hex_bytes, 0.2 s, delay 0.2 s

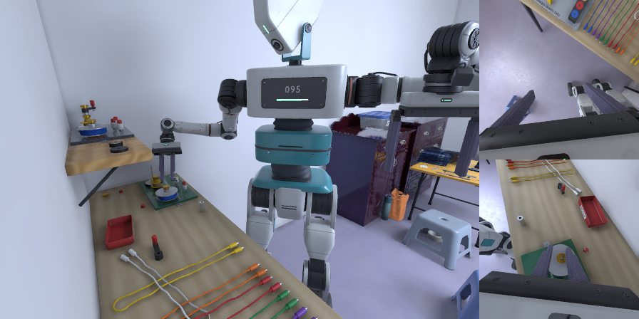R -339 401 962, 6 82 -57, -99 0 -10, 33. L 412 197 490, 0 100 0, -96 0 28, 128. Base. Camera 515, -1 32 95, 100 3 0

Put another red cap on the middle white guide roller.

83A8808BA7197B5989BDF800800800800800800000800800800
